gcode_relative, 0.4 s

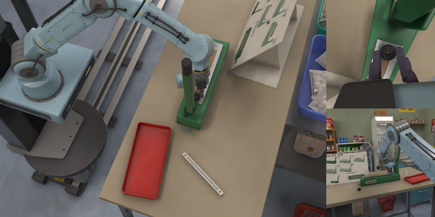R 671 80 94, 16 -30 -94, -89 -46 -1, 26. Base. Camera 823 -599 1329, -18 42 -89, 94 34 -3

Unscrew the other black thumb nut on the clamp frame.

G91 G1 X-7.8 Y6.2 Z-0.2 A-0.1 B-0.2 C41.1 S21.5
